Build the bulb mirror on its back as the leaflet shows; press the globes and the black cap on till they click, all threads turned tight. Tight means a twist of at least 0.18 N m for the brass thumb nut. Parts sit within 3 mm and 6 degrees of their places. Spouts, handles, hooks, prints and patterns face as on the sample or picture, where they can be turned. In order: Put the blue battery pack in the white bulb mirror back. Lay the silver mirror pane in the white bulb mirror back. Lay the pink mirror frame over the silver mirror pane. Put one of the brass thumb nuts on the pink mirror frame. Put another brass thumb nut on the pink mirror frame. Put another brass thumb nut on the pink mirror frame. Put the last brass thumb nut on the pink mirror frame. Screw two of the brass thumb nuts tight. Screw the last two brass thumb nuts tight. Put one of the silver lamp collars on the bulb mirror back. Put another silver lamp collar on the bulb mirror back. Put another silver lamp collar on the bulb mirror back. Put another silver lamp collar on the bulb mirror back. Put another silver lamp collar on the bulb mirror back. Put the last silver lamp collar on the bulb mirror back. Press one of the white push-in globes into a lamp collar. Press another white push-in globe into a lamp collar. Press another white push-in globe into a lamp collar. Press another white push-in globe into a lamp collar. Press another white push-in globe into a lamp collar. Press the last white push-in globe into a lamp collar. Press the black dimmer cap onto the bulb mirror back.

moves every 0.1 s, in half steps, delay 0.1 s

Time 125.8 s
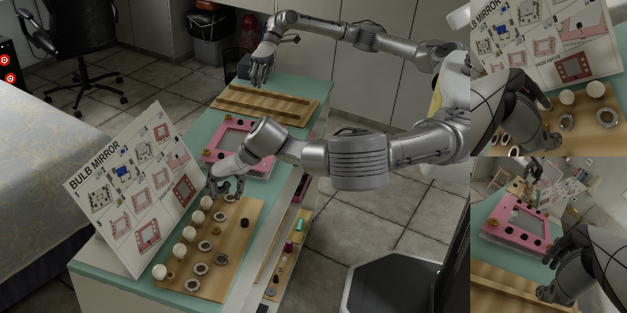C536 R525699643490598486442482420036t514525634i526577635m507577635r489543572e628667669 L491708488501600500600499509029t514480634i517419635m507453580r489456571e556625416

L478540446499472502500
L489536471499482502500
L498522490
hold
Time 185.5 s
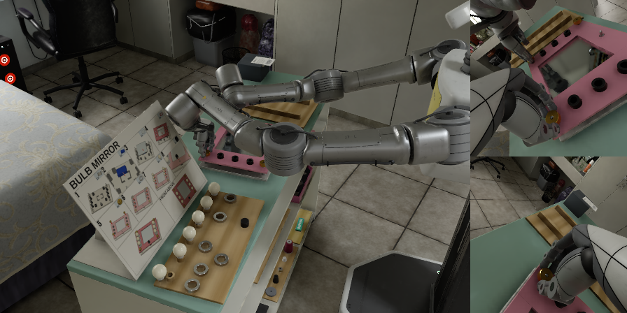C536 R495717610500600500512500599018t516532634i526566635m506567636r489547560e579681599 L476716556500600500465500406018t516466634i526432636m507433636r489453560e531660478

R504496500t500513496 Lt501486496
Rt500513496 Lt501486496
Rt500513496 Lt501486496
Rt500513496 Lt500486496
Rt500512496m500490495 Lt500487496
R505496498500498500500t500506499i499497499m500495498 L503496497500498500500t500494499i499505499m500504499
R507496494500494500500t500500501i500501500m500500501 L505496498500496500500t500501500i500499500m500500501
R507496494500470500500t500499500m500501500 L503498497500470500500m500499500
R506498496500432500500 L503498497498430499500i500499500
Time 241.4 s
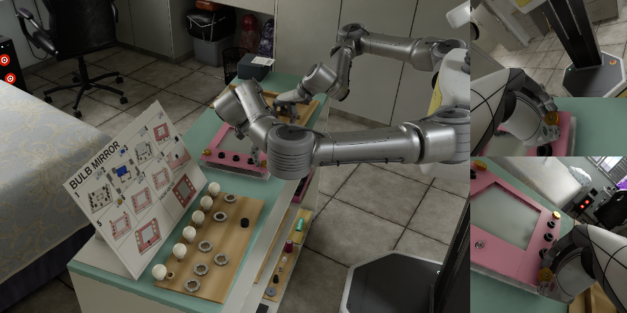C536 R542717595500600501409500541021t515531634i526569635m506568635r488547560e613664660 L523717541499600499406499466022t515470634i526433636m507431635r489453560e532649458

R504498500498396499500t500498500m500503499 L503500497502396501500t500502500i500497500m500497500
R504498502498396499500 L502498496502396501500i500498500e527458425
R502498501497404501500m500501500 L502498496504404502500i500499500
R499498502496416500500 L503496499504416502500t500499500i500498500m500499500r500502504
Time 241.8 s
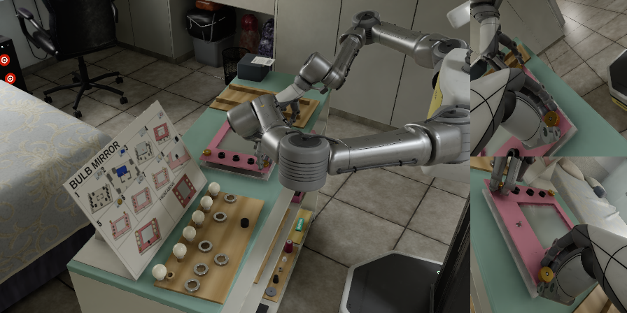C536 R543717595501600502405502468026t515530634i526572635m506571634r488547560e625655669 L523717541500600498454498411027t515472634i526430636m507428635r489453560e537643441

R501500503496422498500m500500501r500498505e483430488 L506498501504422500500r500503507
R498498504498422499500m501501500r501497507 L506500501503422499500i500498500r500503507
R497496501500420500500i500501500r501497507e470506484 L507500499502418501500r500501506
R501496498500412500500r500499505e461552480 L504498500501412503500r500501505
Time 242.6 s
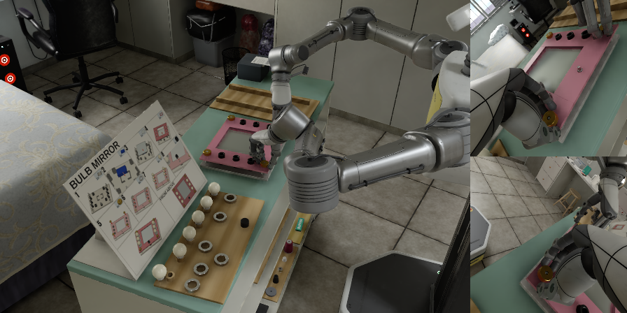C536 R542717596499600501502501400027t515529634i526573635m507572635r489544569e614652662 L523717541501600500571499429027t515471634i526428636m507427635r489457571e539652434

R503500497502396496500r500500501 L504498502499396502500
R502498496501422498500 L502498501498422504500
R503500497501462498500r500500501 L504502500497462503500
L503496499
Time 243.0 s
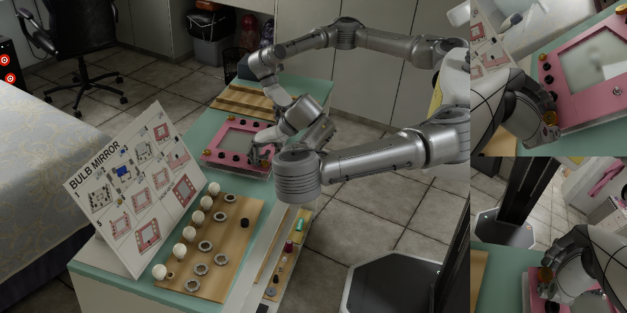C536 R542717595499600500564500423027t515529634i526573635m507572635r489544570e600655650 L523717541501600501600500490027t515471634i526428636m507427635r489457571e534658450

hold
hold
hold
Rt500501500i500499500m500499500 Lt500499500i500503500m500502500
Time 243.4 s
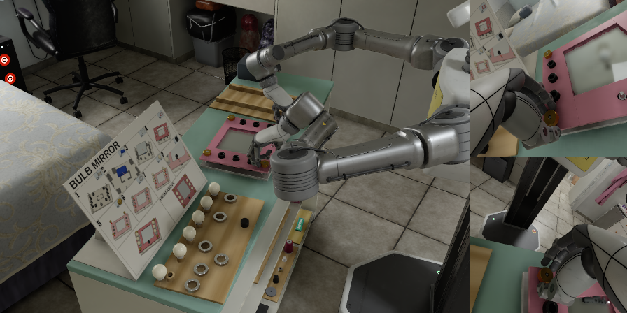C536 R542717595500600500568500426027t515529634i526573635m507572635r489544571e599655649 L523717541500600500600500495027t515471634i526428636m507427635r489457571e533659452

Rt501504500i500496500m500496500 Lt501496500i500506500m500505500
L503498499500502500500
R503498499500502500500i500496500m500496500 Li499506500m500500499
R503498499500504500500t500498500i499495500m500501500 L504500500500504500500t500497500i499500499m500499499
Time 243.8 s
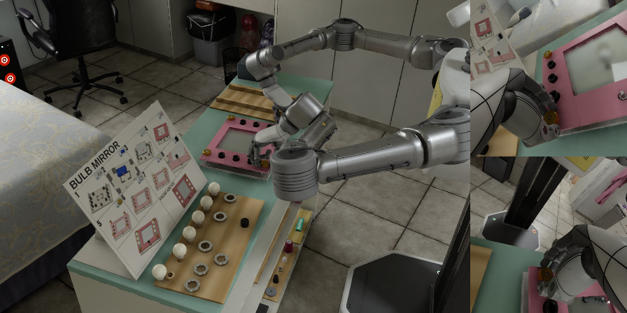C536 R542717595500600500567500426022t515532634i526569635m507570635r489544571e599656649 L523717541500600500600500494021t516468634i526432636m507430636r489457571e533659452

R502498501500506500500t500499500i499500500m499500500 L504500500500506500500i499504499m500503499
R502498501500512500500t500506499i499498499m500497499e503496503 L503498499500512500500t500492498i499507498m500507499r500499498
R502500501500524500500t501512497i499495498m500494498r500500497 L503498499500524500500t501488496i499511497m500510497r500500497
R503498499500558500500t501510498i499495499 L503500499500558500500t501486496r500500497
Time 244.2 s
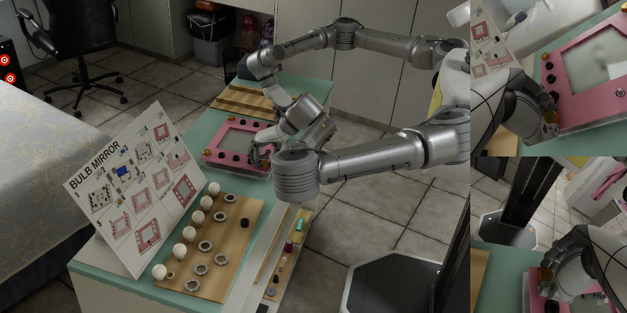C536 R542717595500600500562500422020t516533634i526569635m507570635r489544571e600655650 L523717541500600500599500487019t516467634i526432636m507430635r489456570e534658450

R503498499499592502500t500510497i499495498m500494498r500500497e562490557 L503500499501592498500t501485495i498510497r500500497e526474417
R504498500499610502500t500510497i499494498r500500497 L505498498501612498500t501485495i498508497r500500497
R502498501499614502500t501512497m499494498r500500497 L503498499502614501500t501485496r500500497
R502498501499606502500t501514496i499493498m499493497r500500497e567464546 L503498499503606499500t501486496r500500497e520446461
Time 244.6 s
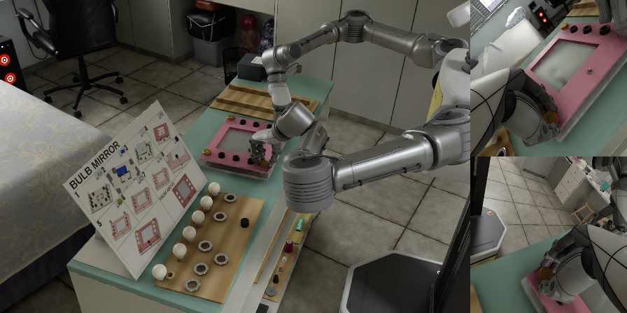C536 R542717595500600501512501401019t516533634i526568635m507569635r489544567e611652660 L523717541500600498578499437018t516466634i526434635m507431635r489456567e538654437

R502498501498596504500t501514496r500501497 L503498499503596499500t501486496r500499497e509424491
R502498501498586504500t501514495r500501497 L502498501501588498500t501486496r500499497
R503498499498578504500t501514496r500501497e535516520 L500498500501580498500t501485495
R503498499499574502500t501514496 L499498502500574500500t500485495r500499498e488470536
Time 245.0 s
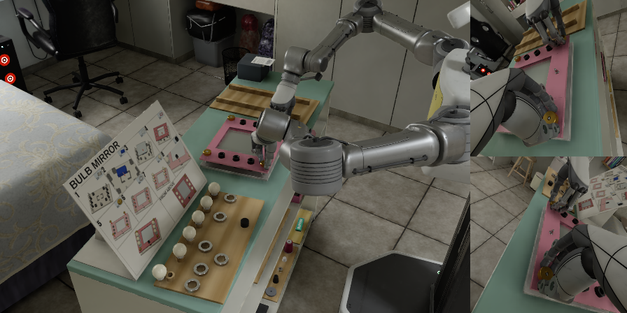C536 R543717595501600501439502421018t516534633i526568635m506568635r489545563e623645667 L523717541500600499511499401018t516467634i526434635m507431635r489456562e540640433

R503498499499580502500t501514496r500501498 L499498502500578500500t500485495e482532529
R501498498499594502500t501514496i498492498 L500498500500594500500t501485495i499507498m499506498r500499499
R501498498499606502500t500513496m500492497r500502499 L502498501501606498500t500484495r500498499
R500498500499612502500t500513496 L501498503499614497500t500485495
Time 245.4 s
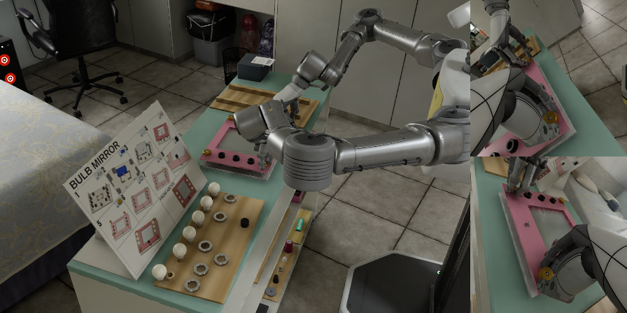C536 R543717595501600500404501471018t516534634i526568635m506569635r489546561e626654669 L523717540499600500452499412018t516467634i526434635m507432635r489454561e538641439

R500498500501616503500t500514496 L503496503498616499500t500485495i498507498e468542606
R500496500502616501500t500514496m500493498 L503498503498616499500t500484495
R502496501503602499500t501515496i499493498e416524434 L502496505498602499500t500484495e480518607
R503496499504560500500t501515495 L503496503498562499500t500484495
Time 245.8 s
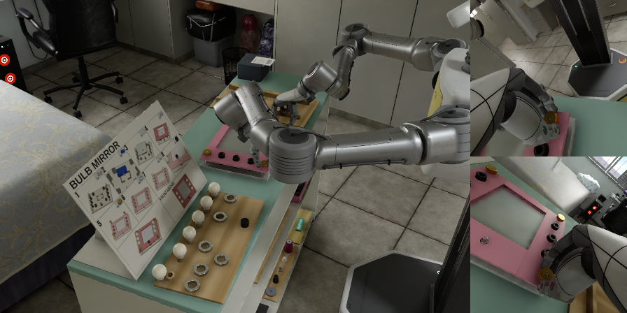C536 R542717595500600499413501549018t516533634i525567635m506568635r489547560e614665661 L523717541500600501403500474018t516467633i526434635m506432634r489453560e532650457

R503496499504522500500t501515495 L505496504497524501500t500484495
Rt500515495 Lt500484495
Rt500514496m500493497 Lt500484496
Rt500509498i499495499m500495498 Lt500490497i499505499m500504499
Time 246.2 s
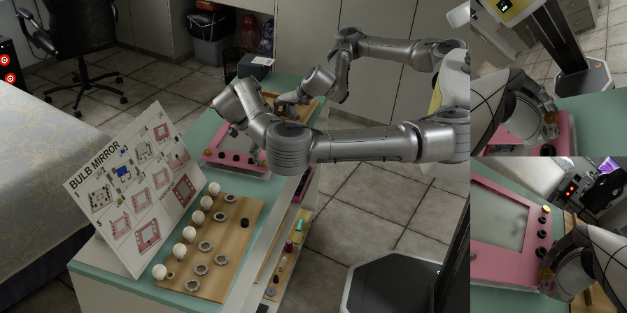C536 R542717595499600500423499564018t516534634i526568635m506569635r489547560e608667656 L523717541500600501400500492018t516467633i526434635m506432635r489453560e531650465

R503496499501496498500t500502500i500499500m500499500 L504498502499496502500t500498500i500501500m500501500
R503496499501482498500t500499500i500501500m500501500 L504498502499482502500t500501500i500499500m500499500
R503498499501446498500 L504498502497446501500
R504500502501414498500t500499499m500501499 L502498501498414499500i500499500m500498500e511492432
R505498502500398500500i500501500 L502498496500398500500t500500499i500499500
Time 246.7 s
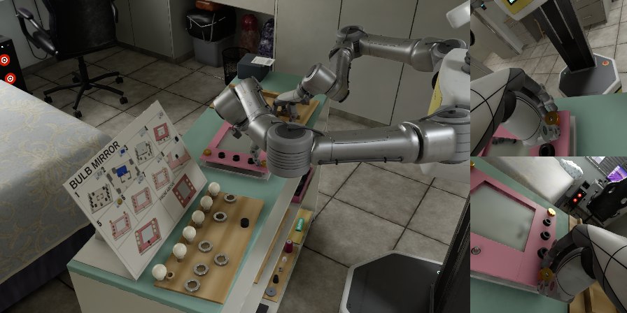C536 R542717595500600500414500550021t516532634i526569635m506570636r489547560e611665659 L523717541500600500403500475022t515470634i526433636m506432635r489453560e531650461

R504498502500396500500t500498500i500503500m500502500e572464550 L502498495502396501500t500500499i500498500m500498500e523474410
R502498501498396499500m500502500 L502498495502396501500
R502498501498398499500t500499500m500502500 L502498496502398501500
R501498503497408501500m500501500r500499502 L502500496502408501500i500498500m500499500r500501502
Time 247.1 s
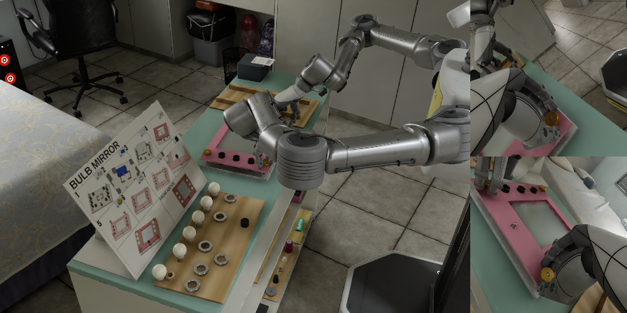C536 R543717595501600502401501489024t515531633i526571635m506572635r489547560e624658668 L523717541500600499437499423024t515471633i526431636m506430635r489453560e536644443

R500496504497418501500t500499500r500498505 L503498497502418501500t500500501i500497500r500502504
R498498504498422499500r500499506 L505498498502422501500m500499500r500501505
R499498502498420499500r500499506 L506498501502420501500t500501501r500501506
R498498499500418500500t500499501m501500500r500499505e463516481 L506500501502416501500m501499500r500501506
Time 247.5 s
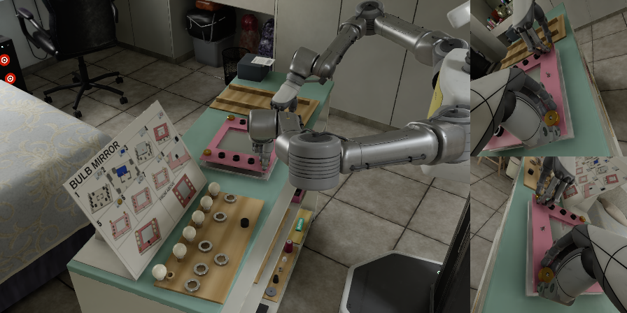C536 R543717595500600501432501426026t515530634i526572635m506573635r489545565e625646669 L523717541500600499503499400026t515471634i526428636m506428635r489455564e540638434

R499496497501408498500r500498504 L502500501501408503500i499500500e496576494
R503498499499400497500r500499503 L502498501501400503500r500501503
R503498497497396497500 L502500501501394503500r500501502
R502494496499394497500i500501500r500500501 L501496503501394503500e472542573
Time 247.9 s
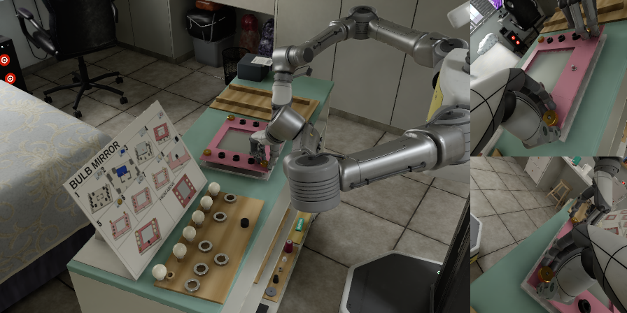C536 R542717596499600501490501401027t515529634i526572635m507573635r489544570e616652664 L524717541501600499562498422028t515471634i526428636m507427635r489456570e540651433

R502498495501394498500 L502496501500394504500
R502496496501402498500 L502496501500402504500e471526592
R503498497502436496500 L503498499498436504500
R503496497502474496500
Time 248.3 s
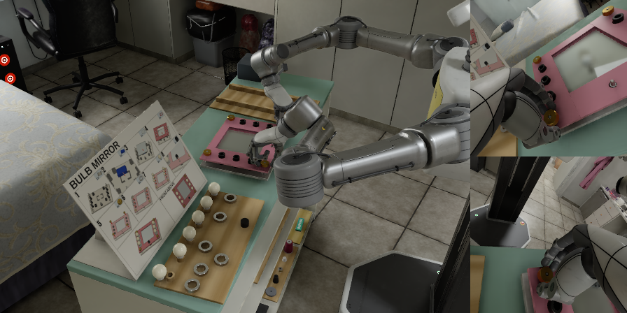C536 R542717595499600500559501419028t515529634i526573635m507573635r489544571e602656652 L524717541501600501599499484028t515471634i525428636m507427635r489457571e534659448

R503496497501494498500
hold
hold
Rt500503500i500498500m500498500 L500498500t500498500i500502500m500501500
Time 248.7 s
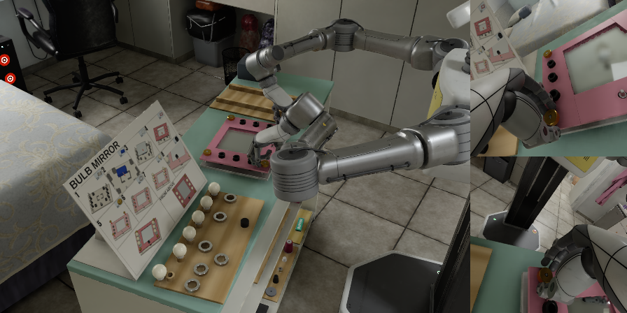C536 R542717595500600500568500427028t515529634i526573635m507573635r489544571e599656649 L524717541500600500600500494028t515471634i525428636m507427635r489457571e533659452

R503498499500502500500t501506500i500495500m500495500 Lt501495500i500506500m500504500
hold
R503498499500502500500t500501500i500495500m500495500 L502496501500502500500t501495500i500503500m500504500
R503498499500504500500i500495500m500495500 L503498499500504500500t500499500i500503499m499500500
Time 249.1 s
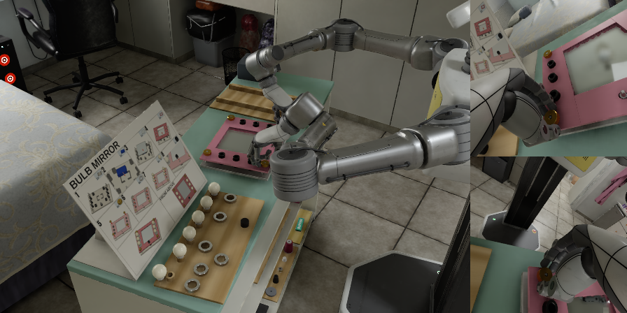C536 R542717595500600500567500426021t515531635i526569635m507569635r489544571e599656649 L523717541500600500600500494022t515468634i526430636m507430635r489457571e533659452

R503498499500506500500t501506498i499498499m500499499 L503498499500506500500t501493498i499506498m499503499r500500499
R502498501500512500500t501513496i499497498m499497498r500500498 L503498499500512500500t501487496i499508498m499506498r500500497
R502498501500522500500t502520495i499494498m499494497r500500497e512496512 L502498501500524500500t501486495i499509497m500507497
R504498500499556502500t502520494i499492498m499492497r500500497 L503498499500558500500t501485495i499510497r500500497
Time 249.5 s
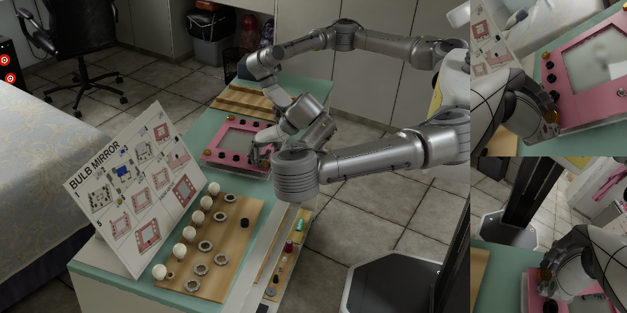C536 R542717595500600500565500424020t515531635i526567636m507568635r489544571e600656650 L523717541500600500600500491020t516467634i526431636m506430635r489457571e534659450

R504498500499592502500t502518495r500500497e565486560 L503498499500592500500t501488497i499508498m500505499r500500497
R506498501499612502500t502518494i498491497r500500497 L503498497502610501500t501487497m500504499r500500497
R504498500499614502500t501518494r500500497 L503496499503614499500t501485496m500505498r500500497e529452430
R504498500499608502500t501518494r500501497 L503498499501608498500t501484495i498509497m500507497r500499497
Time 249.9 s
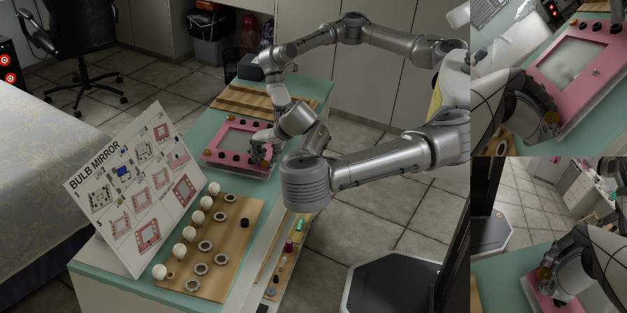C536 R542717595500600502512501401018t516533634i526568635m506567635r489544567e611653660 L523717541500600499578499437018t516467634i526433636m506432635r489456566e538655437

R504498500497598501500t501518495m500494498r500501497 L503498499501598498500t501484495i498510497r500499497e507426494
R505498498497590503500t501518495r500501497 L503498499503588499500t501483495r500499497
R506496496498582504500t501518495r500501497e537516521 L500498500503580499500t501484495
R506498496498576504500t501518494 L500498500501574498500t501484495r500499498e487470538
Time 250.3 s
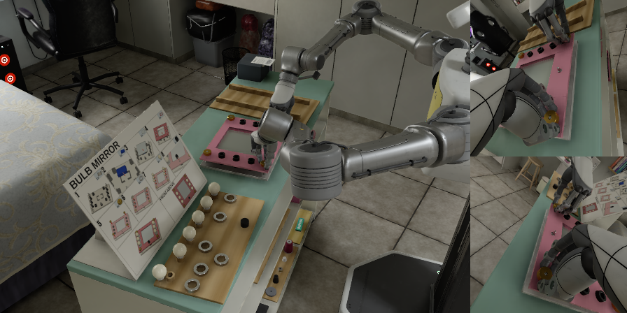C536 R542717596501600501443502418017t516534634i526568635m506567635r489545563e623646668 L523717541500600499517499401018t516466634i526433636m506431635r489455562e541640433

R506498496499580502500t501518494r500501498 L499498502498580499500t501483495e481526537
R504498495499594502500t501517494r500501499 L502498501498596499500t501483495r499498499
R502498495499606502500t500516495m500492497 L503498499500608500500t501483495
R502498495499612502500t500516495 L504496502501614498500t501483495
